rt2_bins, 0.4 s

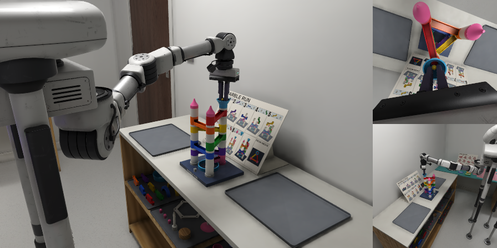R 866 215 321, 0 0 -100, -42 91 0, 11. Base. Camera 47 -677 662, 54 76 -35, 81 -58 -2

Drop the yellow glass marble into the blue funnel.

0 128 128 128 128 128 128 196 128 128 128
